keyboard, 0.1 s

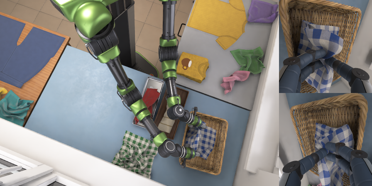R 328 1112 -93, 55 84 -5, -81 54 23, 0, tips 0 -5 142, 12 8 145, -12 8 145. L 370 1112 52, 49 83 -25, 80 -55 -24, 0, tips 0 7 142, 12 -8 145, -12 -8 145. Base. Camera 1268, 1 97 23, 100 -1 0

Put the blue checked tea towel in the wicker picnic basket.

R> d5 f4 s2 L> d6 f4 s2
